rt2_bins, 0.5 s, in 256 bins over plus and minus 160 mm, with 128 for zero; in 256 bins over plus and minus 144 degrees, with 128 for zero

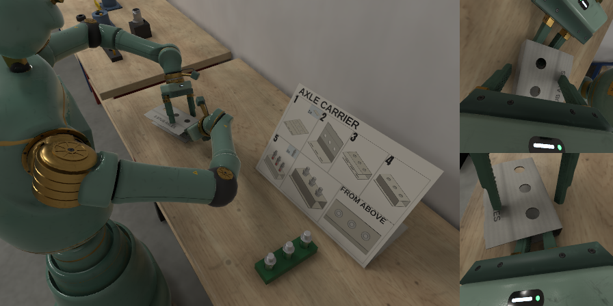R 481 62 17, -12 77 -63, 99 16 2, 22. L 478 105 52, -16 -53 -83, -90 -27 35, 96. Base. Camera 116 -740 785, 39 58 -71, 82 -57 -2

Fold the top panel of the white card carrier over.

0 128 128 128 128 128 128 204 118 125 124 132 114 127 33 128 128 128
